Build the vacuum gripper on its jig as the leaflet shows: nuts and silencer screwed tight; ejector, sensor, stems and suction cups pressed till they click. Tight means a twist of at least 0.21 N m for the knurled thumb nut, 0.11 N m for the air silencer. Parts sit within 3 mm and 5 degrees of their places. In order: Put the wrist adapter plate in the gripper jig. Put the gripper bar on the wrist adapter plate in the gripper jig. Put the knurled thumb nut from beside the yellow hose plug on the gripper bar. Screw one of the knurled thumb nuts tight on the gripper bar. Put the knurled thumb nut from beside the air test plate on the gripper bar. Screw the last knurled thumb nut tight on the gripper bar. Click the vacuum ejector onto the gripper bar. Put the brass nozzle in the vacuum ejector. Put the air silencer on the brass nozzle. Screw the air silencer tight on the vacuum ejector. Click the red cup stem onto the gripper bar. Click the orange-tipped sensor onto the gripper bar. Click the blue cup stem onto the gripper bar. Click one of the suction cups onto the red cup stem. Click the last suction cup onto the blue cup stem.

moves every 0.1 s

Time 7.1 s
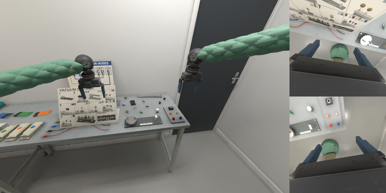C530 R573577391500600500599500516110e654488298 L419584383500600500599500515110e330546295

R499498499 L499499499
R499494499
R500487498
R500478498
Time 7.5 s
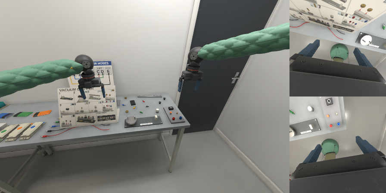C530 R573574390500600500599500516110e654487297 L419584383500600500599500515110e330546295

R500471498 L500498498
R499473499
R499480499
R499489499
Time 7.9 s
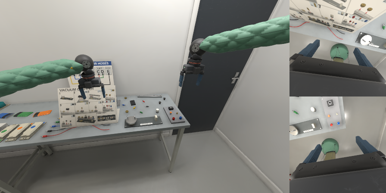C530 R573565391500600500599500516110e654485295 L419584383500600500599500515110e330546295

hold
hold
R500498498
hold
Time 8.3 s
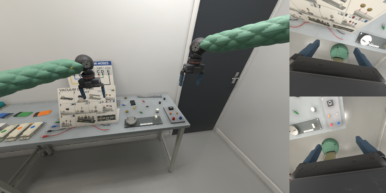C530 R573565390500600500599500516110e654485294 L419584383500600500599500515110e330546295

hold
hold
R499497497
hold
R499497498
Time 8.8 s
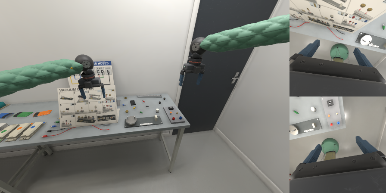C530 R573564390500600500599500516110e654484294 L419584383500600500599500515110e330546295

hold
hold
hold
B501500505
B504499515
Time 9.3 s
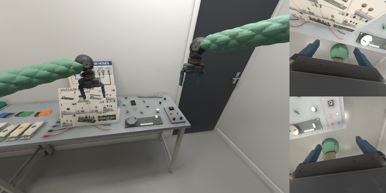C530 R573564390500600500599500516110e654484294 L420584383500600500599500515110e330546295

B507499527
B510499540
B513499550
B516498561
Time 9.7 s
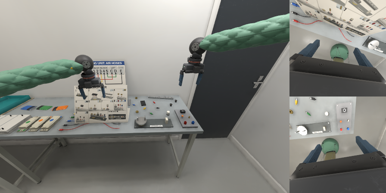C530 R572564391500600500599500516110e653484295 L419584384500600500599500515110e330546295

B518498569
B519498575
B520499579
B521499581
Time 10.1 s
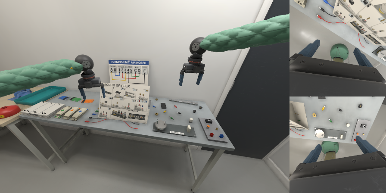C530 R573564390500600500599500516110e656484289 L419584383500600500599500515110e332546299

B521498581
B520498578
B518499574
B517499567
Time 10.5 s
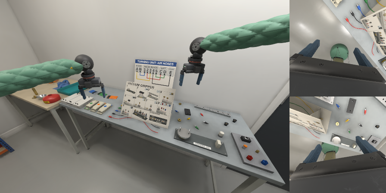C530 R573564390500600500599500516110e656484289 L420584383500600500599500515110e332546297

B515499558
B512499548
B509499536
B506499524
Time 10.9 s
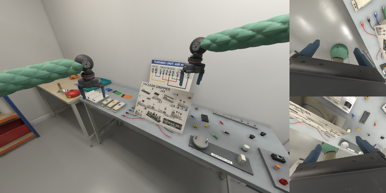C530 R573564390500600500599500516110e655484292 L420584383500600500599500515110e331546296

hold
hold
hold
R501492499500500500460
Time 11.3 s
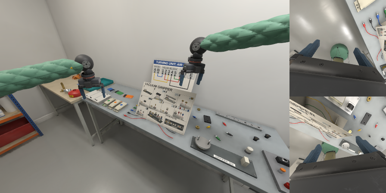C530 R573564390500600500599500516110e654484294 L419584383500600500599500515110e330546295

R501485501500500500460
R504480503500500500460
R510481505500500500477
R519489507500501500500
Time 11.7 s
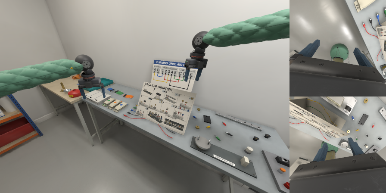C530 R575558391500600500599500516066e654484293 L420584383500600500599500515110e331546295

R527501510500503500500
R534513511500505500500
R538522511500507499500
R540532510500509499500
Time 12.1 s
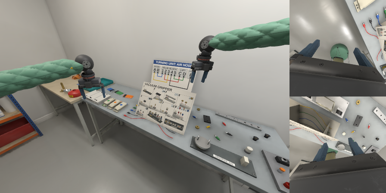C530 R590564397500600499600500508066e659489291 L419584383500600500599500515110e330546295

R541538508501510500500
R542545506501511500500
R542548503501512500500
R539551501500513499500
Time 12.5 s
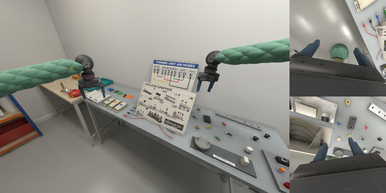C530 R607583399499600500600501492066e666499290 L419584383500600500599500515110e330546295

R538553499500513499500
R536555497500512499500
R533556495501512500500
R529556495501512500500
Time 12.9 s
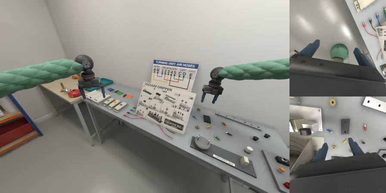C530 R622607399500600500597500474066e672509289 L419584383500600500599500515110e330546295

R526556494501511500500
R521554494500509499500
R515548495500507499500
R510539496500505499500
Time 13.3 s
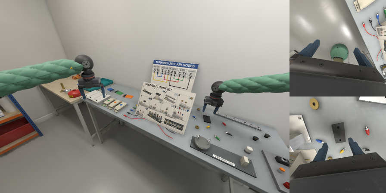C530 R630629397500600500593500462066e674518291 L419584383500600500599500515110e330546295

R507530496501504500500
R505521497
R503514497500502500500
R501507498500501500500
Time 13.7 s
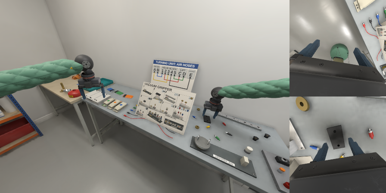C530 R632638396500600500591500459066e675521293 L419584383500600500599500515110e330546295

R500503499
hold
R499499498
hold
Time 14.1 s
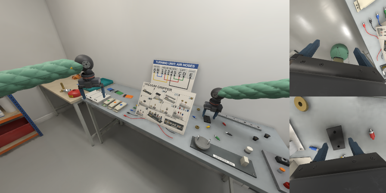C530 R632639396500600500591500459066e675522293 L419584383500600500599500515110e330546295

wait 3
R500497499
R499497500
hold
hold
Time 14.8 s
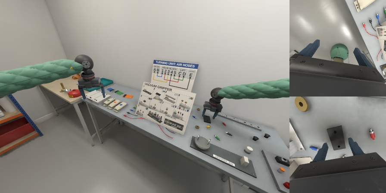C530 R632639397500600500591500459066e674522294 L419584383500600500599500515110e330546295

hold
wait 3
R500505500
R501512501
R501515501
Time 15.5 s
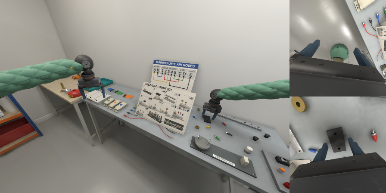C530 R632643397500600500591500459066e674523295 L419584383500600500599500515110e330546295

R500511500
R499505499
hold
hold
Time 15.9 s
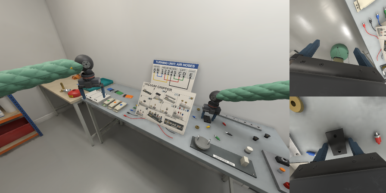C530 R632645397500600500591500459066e673523297 L419584383500600500599500515110e330546295

R500498498500501500460
R500498498500501500460
R500498499500500500460
R500498499500499500460
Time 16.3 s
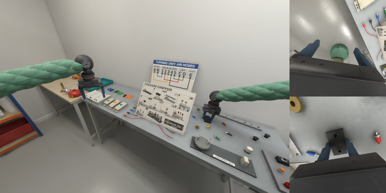C530 R632646397500600500591500458047e673524297 L419584383500600500599500515110e330546295

R500498499500500499490
R499498498500500499490
R499498498500500500490
hold
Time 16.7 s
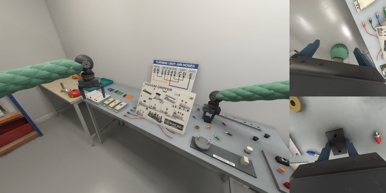C530 R632646397500600500591500459047e673523297 L419584383500600500599500515110e330546295

hold
hold
hold
R499491498
R498484496
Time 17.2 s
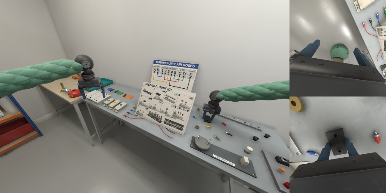C530 R632645397500600500591500459047e673523296 L419584383500600500599500515110e330546295

R491477487501495500500
R484475477500488500500
R478475468500480500500
R474476463500474500500
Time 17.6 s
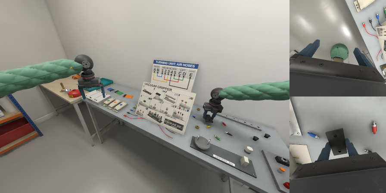C530 R626636390500600500596500474047e677523288 L419584383500600500599500515110e330546295

R470477457500470500500
R467477452499466500500e508502481
R465478449499463499500e507501482
R464479447499460500500e506501483
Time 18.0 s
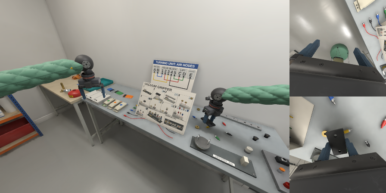C530 R613627372500600501598500520047e683525276 L419584383500600500599500515110e330546295

R463481446499459500500
R464482447499460500500
R466488451500465500500
R471494457500473500500
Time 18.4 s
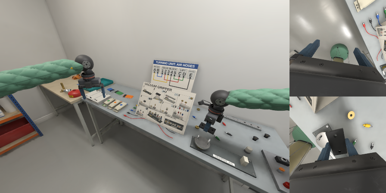C530 R598621352500600501573499568047e685526269 L419584384500600500599500515110e330546296

R478500466499481500500
R485502476499487500500
R489503483499491500500
R492501487500494500500
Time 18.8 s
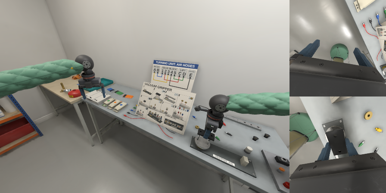C530 R591622341500600500556500583047e686526268 L419584384500600500599500515110e330546296

R495500492
R498500496
R500500497
hold
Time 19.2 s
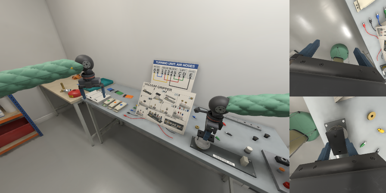C530 R589623339500600500554500584047e686526269 L419584384500600500599500515110e330546296

hold
R500498499
hold
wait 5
R500499497
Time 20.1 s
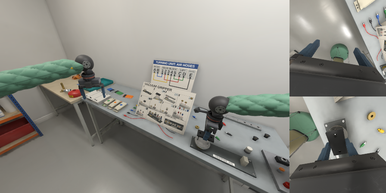C530 R589623340500600500555500584047e686526269 L419584384500600500599500515110e330546296

R500500497
R500502497
R501503498
R501504498
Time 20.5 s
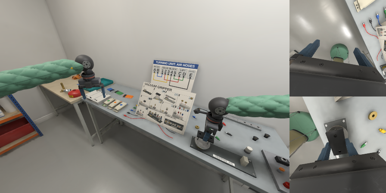C530 R589625339500600500555500584047e686527269 L419584384500600500599500515110e330546296

R500504498
R500498498
hold
R500498499
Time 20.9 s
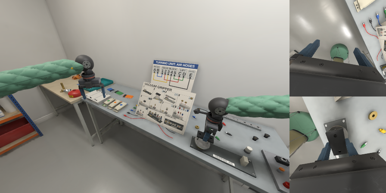C530 R589625339500600500555500584047e686527269 L419584384500600500599500515110e330546296

hold
hold
hold
R500498498500499500500
hold
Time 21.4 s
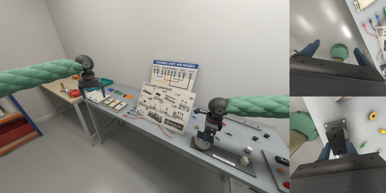C530 R589625339500600500554500584047e686527269 L419584384500600500599500515110e330546296

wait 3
R501498498
hold
R501499497
hold
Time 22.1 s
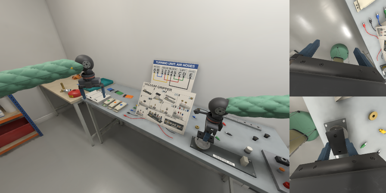C530 R590625339500600500554500584047e686527269 L419584384500600500599500515110e330546296

R501499498
hold
R500498498
R500497498
R500496498
hold
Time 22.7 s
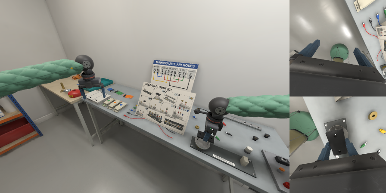C530 R590625339500600500554500584047e686527269 L419584384500600500599500515110e330546296

R500499499500501500500
R500501499
R500503499
R501504498
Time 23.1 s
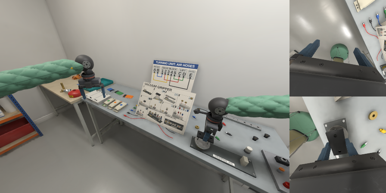C530 R590625339500600500555500584047e686528269 L419584384500600500599500515110e330546296

R500498498
hold
hold
hold
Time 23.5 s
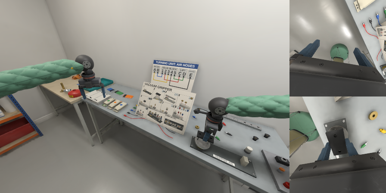C530 R589625339500600500555500584047e686528269 L419584384500600500599500515110e330546296

hold
hold
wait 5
R501496498
hold
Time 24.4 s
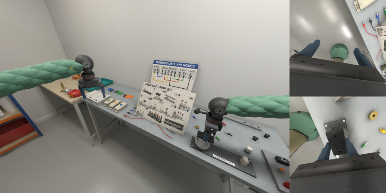C530 R589625339500600500555500584047e686527269 L419584384500600500599500515110e330546296

hold
R500499499
R500501499
R501503498
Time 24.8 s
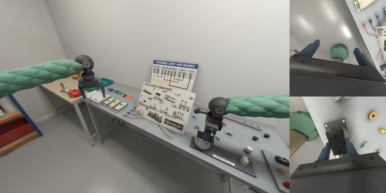C530 R590625339500600500555500584047e686528269 L419584384500600500599500515110e330546296

R501504498
R501506498
R501498498
hold
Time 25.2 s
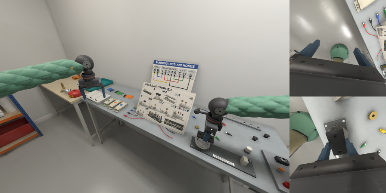C530 R590625340500600500555500584047e686528269 L419584384500600500599500515110e330546296

hold
hold
hold
hold
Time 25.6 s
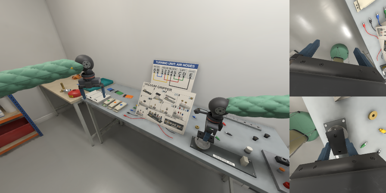C530 R590625339500600500555500584047e686528269 L419584384500600500599500515110e330546296

hold
R500500498
R500501498
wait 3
R500501499
R501501498
hold
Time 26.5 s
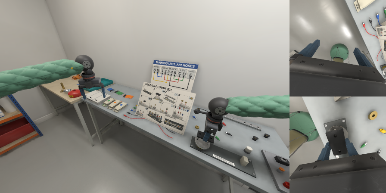C530 R590625340500600500554500584047e686528269 L419584384500600500599500515110e330546296

R500501497
hold
hold
R499500497
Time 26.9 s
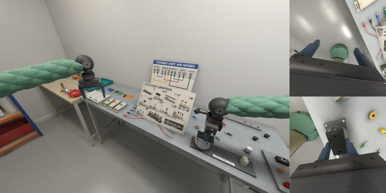C530 R590625339500600500555500584047e686528269 L419584384500600500599500515110e330546296

R499500498
R500501499
hold
R501500500
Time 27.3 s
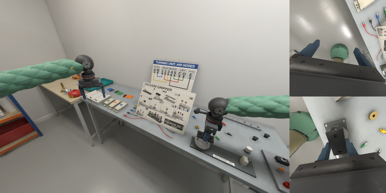C530 R590625340500600500554500584047e686528269 L419584384500600500599500515110e330546296

R502500500
R503501499
R503501498
R503500497
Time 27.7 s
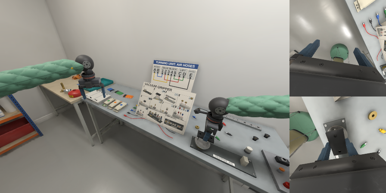C530 R590625340500600500555500584047e686528269 L419584384500600500599500515110e330546296

R502500496
R501501495
R500501495
R499501496
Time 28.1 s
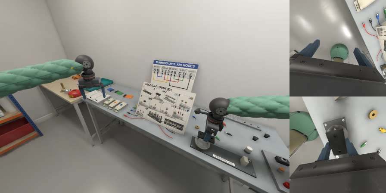C530 R590625339500600500555500584047e686527268 L419584384500600500599500515110e330546296

R497500497
R497500496
R498501497
R498501498
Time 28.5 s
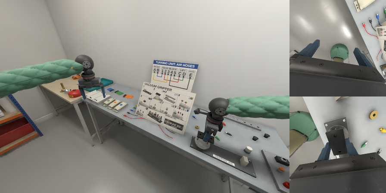C530 R589625339500600500555500584047e686528269 L419584384500600500599500515110e330546296

R498501499
R499500500
hold
R500501500
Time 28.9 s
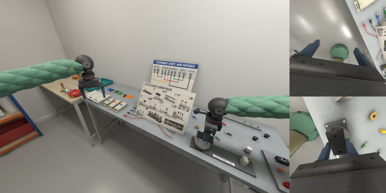C530 R589625339500600500554500584047e686528270 L419584384500600500599500515110e330546296

hold
hold
R501499498
R501500498
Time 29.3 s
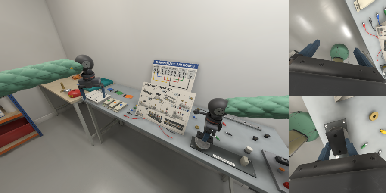C530 R589626339500600500554500584047e686529270 L419584384500600500599500515110e330546295

R500501498
R500502498
R500502498
R501502498
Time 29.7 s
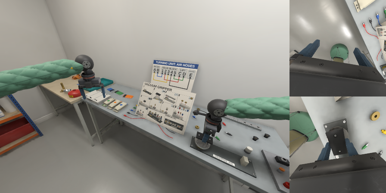C530 R589628339500600500555500584047e686529270 L419584384500600500599500515110e330546296

R500502498
R500502498
R501501498
R501501499
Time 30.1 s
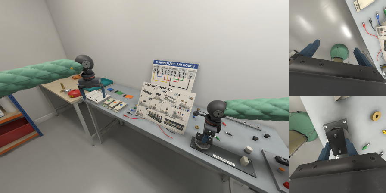C530 R589629339500600500554500584047e686530271 L419584384500600500599500515110e330546296

R500502499
R500503498
hold
R501500498
